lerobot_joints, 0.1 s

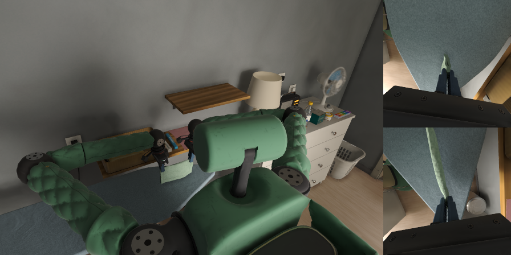R joints 93 57 -102 120 -91 75 -27, 661 -227 88, -1 12 -99, 100 0 -1, 5. L joints 90 28 -99 112 87 -75 -6, 661 -52 89, 0 -12 -99, 100 0 0, 5. Torso joints 724. Base. Camera -256 344 975, 72 -45 -53, -50 -86 4
{"right_j1.pos": 92.9, "right_j2.pos": 56.6, "right_j3.pos": -101.9, "right_j4.pos": 120.1, "right_j5.pos": -90.6, "right_j6.pos": 74.8, "right_j7.pos": -26.9, "right_grip.pos": 4, "left_j1.pos": 90.4, "left_j2.pos": 28.2, "left_j3.pos": -98.5, "left_j4.pos": 112.3, "left_j5.pos": 87.3, "left_j6.pos": -74.8, "left_j7.pos": -5.8, "left_grip.pos": 4, "t1.pos": 723.8, "forward.pos": 0.0, "left.pos": 0.0, "turn_left.pos": 0.0}

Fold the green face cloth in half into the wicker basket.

{"right_j1.pos": 94.0, "right_j2.pos": 54.7, "right_j3.pos": -100.4, "right_j4.pos": 118.9, "right_j5.pos": -89.1, "right_j6.pos": 76.0, "right_j7.pos": -26.2, "right_grip.pos": 4, "left_j1.pos": 91.6, "left_j2.pos": 29.8, "left_j3.pos": -97.3, "left_j4.pos": 112.0, "left_j5.pos": 88.9, "left_j6.pos": -76.2, "left_j7.pos": -7.9, "left_grip.pos": 3, "t1.pos": 724.1, "forward.pos": 0.0, "left.pos": 0.0, "turn_left.pos": 0.0}
